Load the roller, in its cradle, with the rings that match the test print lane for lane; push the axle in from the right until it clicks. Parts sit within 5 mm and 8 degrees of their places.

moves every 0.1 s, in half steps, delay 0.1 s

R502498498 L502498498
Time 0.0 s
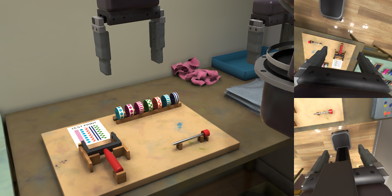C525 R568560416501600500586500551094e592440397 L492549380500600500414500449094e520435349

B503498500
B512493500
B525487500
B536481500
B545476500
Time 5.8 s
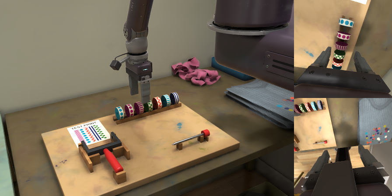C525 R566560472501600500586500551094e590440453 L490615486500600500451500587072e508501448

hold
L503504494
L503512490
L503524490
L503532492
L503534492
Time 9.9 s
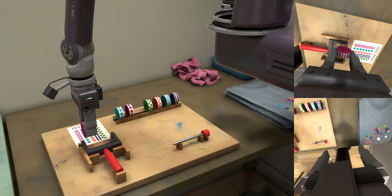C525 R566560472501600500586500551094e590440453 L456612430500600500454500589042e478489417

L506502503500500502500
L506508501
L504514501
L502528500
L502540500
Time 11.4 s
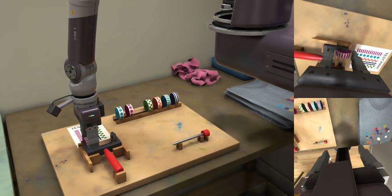C525 R566560472501600500586500551094e590440453 L456624430499600500454500589054e477500418

L505446505
L511432518500500500512
L525448552
L538476586
L543494605
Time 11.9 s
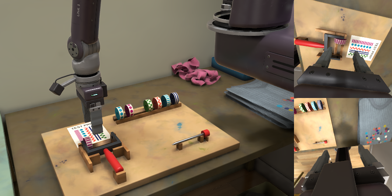C525 R566560472501600500586500551094e590440453 L459612438499600500454500589066e481489420

L547502608500500498500
L545506604
L544506600
L540504587
L532502571502500498500
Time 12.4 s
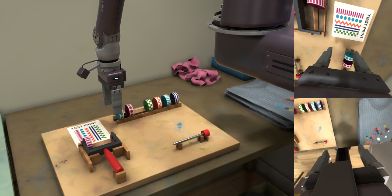C525 R566560472501600500586500551094e590440453 L470613465499600499454500589066e493494436

L523502550
L515500533
L508500513
hold
hold
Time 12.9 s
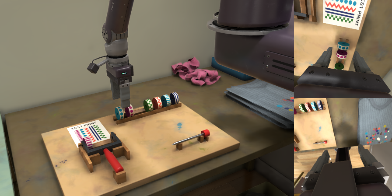C525 R566560472501600500586500551094e590440453 L474614475500600500454500589066e498499442

hold
L500506500
L500514500
L502526500
L502534498
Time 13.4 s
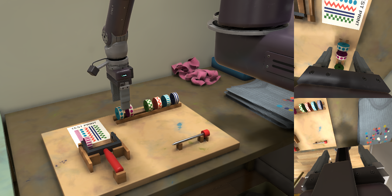C525 R566560472501600500586500551094e590440453 L474616475500600500454500589066e498501442

L502536498
L500530498
L500520498
L502510498
L502504500
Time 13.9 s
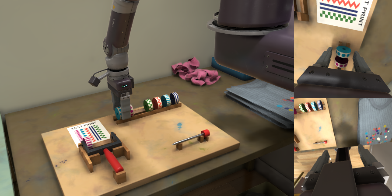C525 R566560472501600500586500551094e590440453 L474624475500600500454500589066e497509442

hold
hold
L502498498500500500460
L502498498500500500460
L500498498500500500460
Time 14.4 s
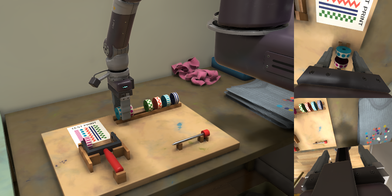C525 R566560472501600500586500551094e590440453 L474625475500600500454500589046e498510442

L500496500500500500490
L502496498500500500490
L502486498500500500490
L502470498
L501446496
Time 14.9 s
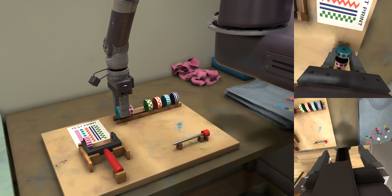C525 R566560472501600500586500551094e590440453 L474623475500600500454500589042e498509442

L498430488
L489438454500500500500
L478456420
L469480398
L466498392
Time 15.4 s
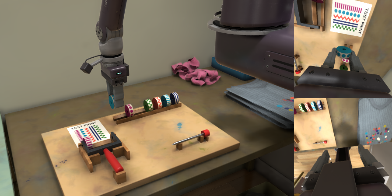C525 R566560472501600499586500551094e590440453 L471609464500600501454499589042e494492437

L465508394
L469508398
L473504411
L479504426
L486502447498500502500
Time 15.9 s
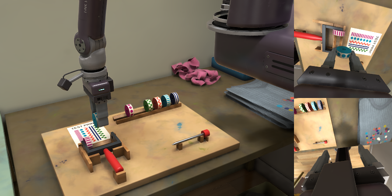C525 R566560472501600500586500551094e590440453 L462611438501600501454500589042e484488423

L493500469
L498500484
hold
hold
hold
L502510500
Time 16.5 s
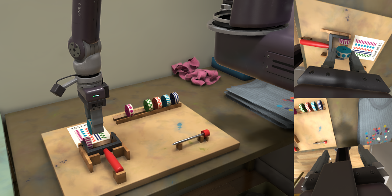C525 R566560472501600500586500551094e590440453 L460611432500600500454500589042e481488419

L502522500
L502536500
L500542500
L500540500
L498530498
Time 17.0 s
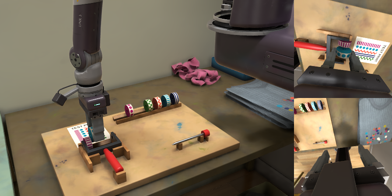C525 R566560472501600500586500551094e590440453 L460619432500600500454501589042e480495419

L498518498
L498510498500500502512
hold
L500500498
hold
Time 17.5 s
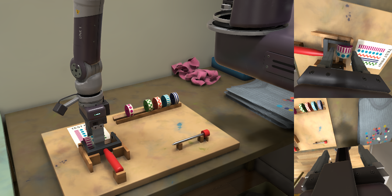C525 R566560472501600500586500551094e590440453 L460625432500600499454500589054e479500419

L502496500
L502486500
L504472499
L506452501
Re500500500 L509438507e505440507
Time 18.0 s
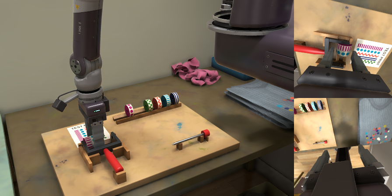C525 R566560472501600500586500551094e590440453 L460621432499600500454500589054e479498419

L530446533
L551466562
L565486578
L569496583500500498512
L569502583
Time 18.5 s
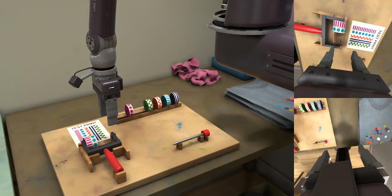C525 R566560472501600500586500551094e590440453 L470611446499600499454500589054e487487428

L567504581
L569502581
L569502583
L569504583
L569504583
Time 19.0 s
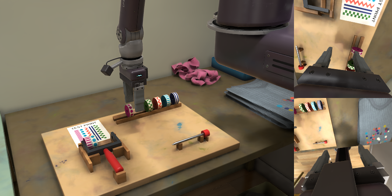C525 R566560472501600500586500551094e590440453 L488612468500600499454501589066e502490442

L567502581
L561502578
L553502565
L543502551
L531500537
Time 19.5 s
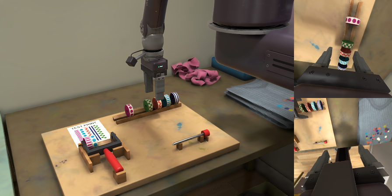C525 R566560472501600500586500551094e590440453 L503613488499600499454501589066e515497451

L521500521
L509498509
L504500501
hold
hold
L500504498
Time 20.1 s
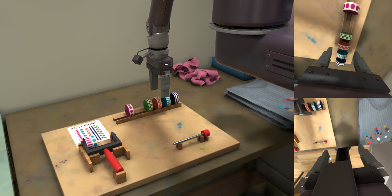C525 R566560472501600500586500551094e590440453 L507614492500600499454500589066e519499452

L500514500
L500526500
L498536500
L498536500502500500500
L500530500
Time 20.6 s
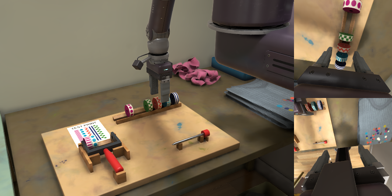C525 R566560472501600500586500551094e590440453 L506619492500600499454501589066e519505453

L500520498
L500512498
L500504498
hold
L500498498500500500460
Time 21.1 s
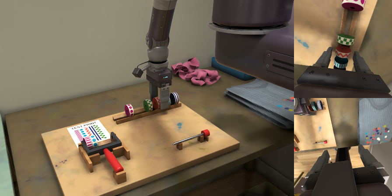C525 R566560472501600500586500551094e590440453 L506625492500600500454500589066e519511452

L500498498500500500460
L502498498500500500460
L500498500500500500490
L500496498500500500490
L500486498502500500490
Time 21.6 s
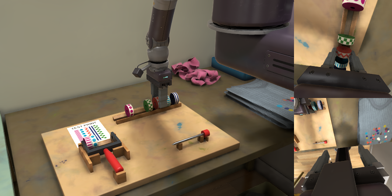C525 R566560472501600500586500551094e590440453 L506625492500600500454500589042e519511452

L500470498
L499444494
L494426487
L474436458
L450458428
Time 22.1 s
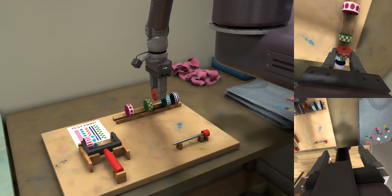C525 R566560472501600499586500551094e590440453 L506614491500600501454499589042e518499452

L436482412
L431498407
L431504405
L434504403
L434504403
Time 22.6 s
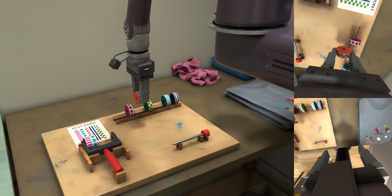C525 R566560472501600499586500551094e590440453 L489609470500600501454499589042e505488443

L431504405
L433504407
L437504410498500502500
L445504421
L455502435
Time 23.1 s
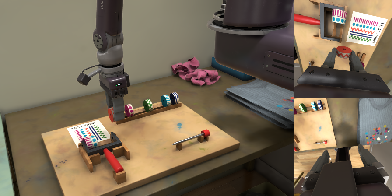C525 R566560472501600500586500551094e590440453 L472611445501600501454500589042e489486428

L469502453
L480500471
L492498487
L499498496
hold
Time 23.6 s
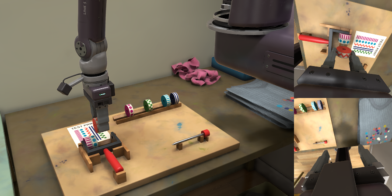C525 R566560472501600500586500551094e590440453 L464611434500600500454500589042e482487421

hold
L502510498
L502522498
L502536500
L502542500
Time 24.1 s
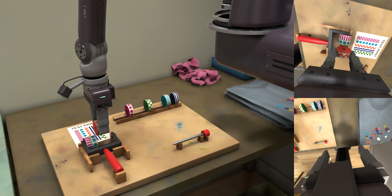C525 R566560472501600500586500551094e590440453 L464614434500600500454500589042e482489421

L500540500
L498530498
L496520497
L498510498500500502512
L500504498
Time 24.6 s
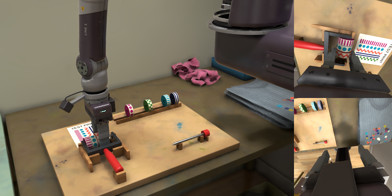C525 R566560472501600500586500551094e590440453 L463624434500600500454500589042e480499422

L500500498
hold
L502494498
L502486498
L504472501
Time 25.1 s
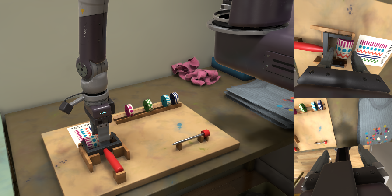C525 R566560472501600500586500551094e590440453 L463624434500600500454500589054e480499422

L506450501
L511436508
L533448533
L558468559
L570486575
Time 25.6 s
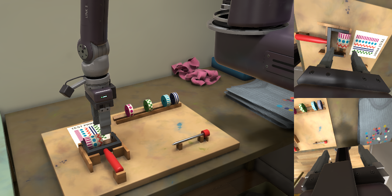C525 R566560472501600500586500551094e590440453 L466613437499600500454500589054e484488423

L573496580500502498512
L575500580
L575502578502502498500
L575502578502504500500
L573502578
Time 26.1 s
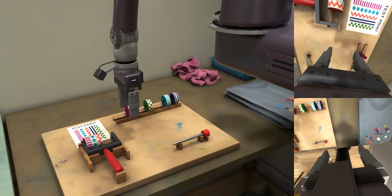C525 R566560472501600500586500551094e590440453 L484611458500600500455500589066e499488438

L575502580500504498500
L575504580
L573502580502504498500
L573502578
L574502576502504498500
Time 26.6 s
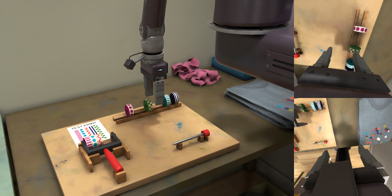C525 R566560472501600500586500551094e590440453 L504613479499600499458500591066e515492449

L570502573
L559502563
L547500551502502500500
L533500535
L521500519500502498500
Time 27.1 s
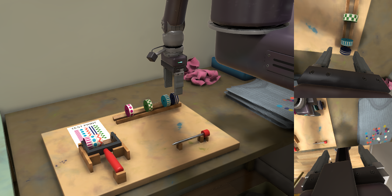C525 R566560472501600500586500551094e590440453 L520613497499600500460500592066e528500454

L511498510
hold
hold
hold
hold
L500506498
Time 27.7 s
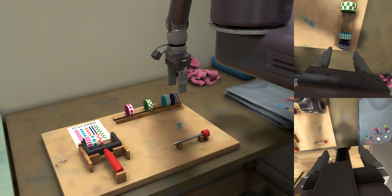C525 R566560472501600500586500551094e590440453 L523613500500600500461500592066e530502455

L500516500
L498528500
L498536500502498500500
L498536500
L500530500
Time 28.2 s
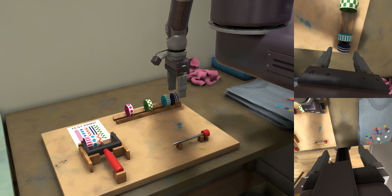C525 R566560472501600500586500551094e590440453 L522619500500600500461500592066e530509455

L500522498
L500512498
L500504498
hold
hold
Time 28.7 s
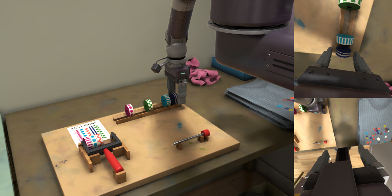C525 R566560472501600500586500551094e590440453 L522625500500600500460500592066e530514455

L500498498500500500460
L500498498500500500460
L500498498500500500460
L500498500500500500490
L500496498500500500490
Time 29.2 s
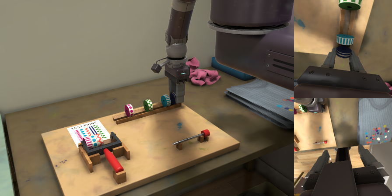C525 R566560472501600500586500551094e590440453 L522625500500600500460500592042e530515455

L500484498500500500490
L500470498
L499444496
L492426487
L468436459
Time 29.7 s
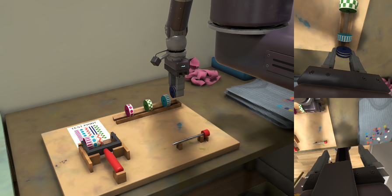C525 R566560472501600499586500551094e590440453 L522616500500600501460499592042e529508455

L444458429498498500500
L430482415
L424496410500498502500
L424504410500496502500
L424504410
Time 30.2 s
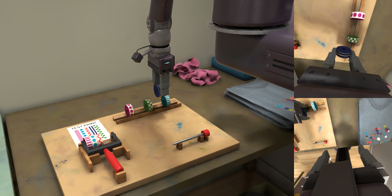C525 R566560472501600499586500551094e590440453 L506609481500600501459499591042e519490449

L424504410498498502500
Re500500500 L424502410498498502500e432488466
L426502410498496502500
L426504410
L426504410500498502500
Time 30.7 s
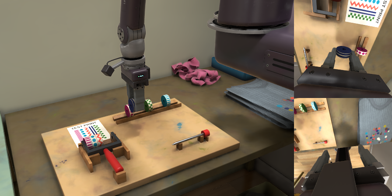C525 R566560472501600499586500551094e590440453 L486610458500600500456500590042e501486440

L428504412500496500500
L439502424
L449502438
L464500456
L480500473
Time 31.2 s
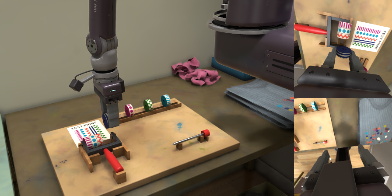C525 R566560472501600500586500551094e590440453 L469611438501600501454500589042e486486426

L492498487
L499498496500498502500
hold
hold
L502510498
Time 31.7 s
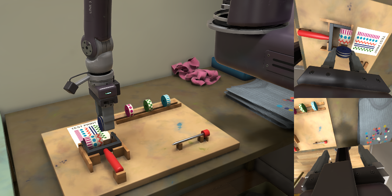C525 R566560472501600500586500551094e590440453 L467611436500600500454500589042e484486423

L502524500
L502536500
L500542500
L500540498
L498530498
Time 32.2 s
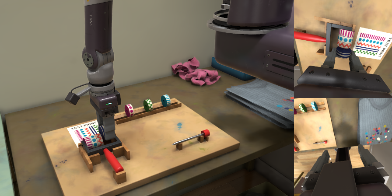C525 R566560472501600500586500551094e590440453 L467620436500600500454500589042e483494424

L498518498
L498510498500500500512
L498504498
hold
hold
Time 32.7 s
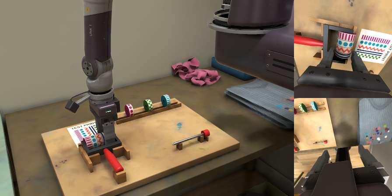C525 R566560472501600500586500551094e590440453 L466625435500600500454500589054e482499424

L502496498
L504486499
L504470501
L506448503
L510434514
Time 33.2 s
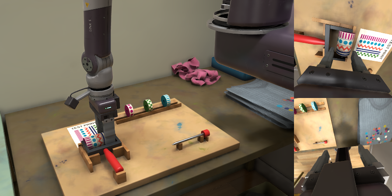C525 R566560472501600500586500551094e590440453 L467620436500600500454500589054e482496424

L526448544
L543470575500500500512
L553490593
L556500597
L556504597
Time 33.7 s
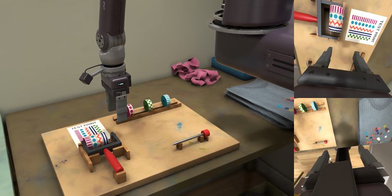C525 R566560472501600500586500551094e590440453 L475612452499600500454500589066e491488432

L557502595
L555502593
L553502591
L545504579
L537502564
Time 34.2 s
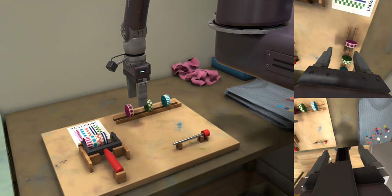C525 R566560472501600500586500551094e590440453 L489613477499600500454500589066e505494445

L526502542
L516500527
L508498511
L504498503
hold
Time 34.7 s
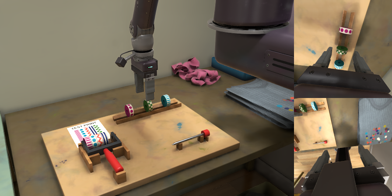C525 R566560472501600500586500551094e590440453 L494613486499600500454500589066e511498449

hold
L500506498
L502514498
L503526496
L502536498
L503538496
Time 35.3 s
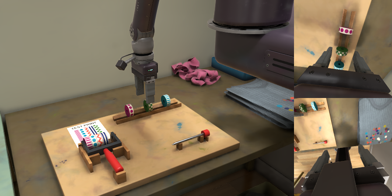C525 R566560472501600500586500551094e590440453 L494617486500600500454500589066e511501449

L502530498
L500520498
L500512498
hold
L502500498
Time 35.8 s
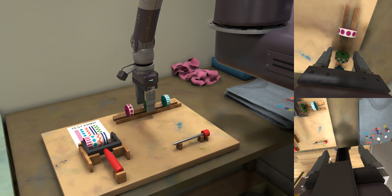C525 R566560472501600500586500551094e590440453 L494624486500600500454500589066e511509449

L502498498500500500460
L500498498500500500460
L500498498500500500460
L500498500500500500490
R500500498500502500478 L500498498500500500490
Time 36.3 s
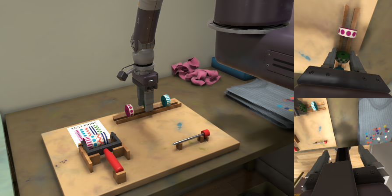C525 R566560472501600500586500551094e590440453 L494624486500600500454500589042e511509449

R499510494496508501500 L502486498500500500490
R496522487489516504500 L502470498
R493534481485524506500 L501446496
R491540476481530505500 L496430487
R490544474479532507500 L478438456
